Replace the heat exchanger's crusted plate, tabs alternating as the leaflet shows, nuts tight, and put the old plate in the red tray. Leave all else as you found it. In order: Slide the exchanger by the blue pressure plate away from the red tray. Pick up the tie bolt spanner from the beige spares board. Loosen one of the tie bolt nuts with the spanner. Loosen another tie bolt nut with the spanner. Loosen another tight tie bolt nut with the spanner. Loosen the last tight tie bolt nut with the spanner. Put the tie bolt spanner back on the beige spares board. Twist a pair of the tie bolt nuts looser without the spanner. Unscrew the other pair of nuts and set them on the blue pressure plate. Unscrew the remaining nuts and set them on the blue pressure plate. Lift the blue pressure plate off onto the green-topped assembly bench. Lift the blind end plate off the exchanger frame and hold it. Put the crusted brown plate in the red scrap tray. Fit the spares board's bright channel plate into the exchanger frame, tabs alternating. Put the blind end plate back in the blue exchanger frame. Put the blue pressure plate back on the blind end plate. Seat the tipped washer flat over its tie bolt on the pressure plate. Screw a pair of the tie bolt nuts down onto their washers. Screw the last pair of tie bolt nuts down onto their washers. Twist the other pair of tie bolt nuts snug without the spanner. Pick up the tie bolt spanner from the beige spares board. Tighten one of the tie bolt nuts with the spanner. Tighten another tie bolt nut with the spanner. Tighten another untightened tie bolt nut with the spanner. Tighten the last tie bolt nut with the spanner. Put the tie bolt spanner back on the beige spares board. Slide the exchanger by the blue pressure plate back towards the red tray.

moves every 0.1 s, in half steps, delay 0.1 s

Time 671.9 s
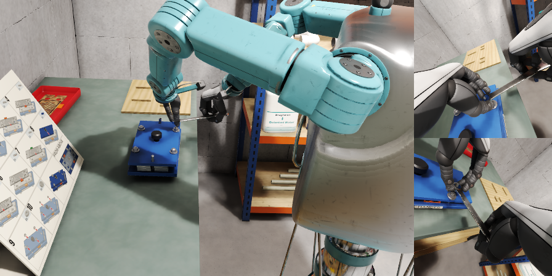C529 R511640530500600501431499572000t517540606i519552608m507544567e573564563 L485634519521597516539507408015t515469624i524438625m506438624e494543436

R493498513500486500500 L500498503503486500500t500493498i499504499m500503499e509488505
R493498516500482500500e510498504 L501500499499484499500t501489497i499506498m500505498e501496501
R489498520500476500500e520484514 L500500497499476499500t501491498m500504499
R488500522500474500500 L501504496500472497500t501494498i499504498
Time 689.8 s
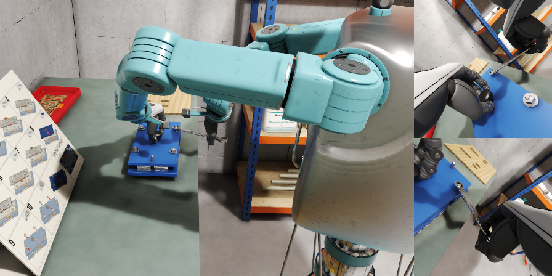C529 R511647509500600500500500600000t517541606i519551608m507545563e553581539 L472639503505597526482526405020t516470623i525434625m504436624e483556416

Rt501503499i501497498m500501498 L501496501t500501500i500499500m500499500
Rt501501499i501498498m499500500 L501496501t500501500i500498500m500499500
Rt500501499i500499498m500499502 L501490501t500501499m500498499
Rt500501499m500499504 L500478500t500501499i500497499m500498499
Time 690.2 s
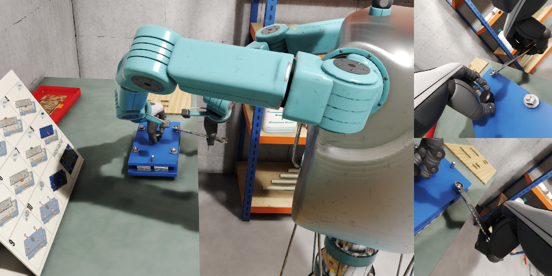C529 R511647509500600500500500600000t518541606i520552608m506545563e553581539 L473638503505597526482526405026t516475624i525432626m504434625e483555416

Rt500501499m500499504 L509466511496504496500t500505500i499494500m501492500
Ri501498499 L522456532486510492500t499506501e521458553
Rm500500502 L534462554476516488500t499506501m502495501e537470587
L540486565468520487500t499502501e548506603
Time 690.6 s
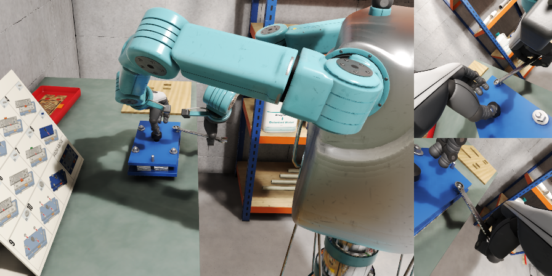C529 R511647509500600500500500600000t517541605i520552608m506544567e553581539 L477630509511598517477519404038t516480624i524427625m505427625e487548425

L540512562470520488500e550546602
L533528550473518491500t500499500e551574586
L524530536477514492500e553586569
L513518518e532558541
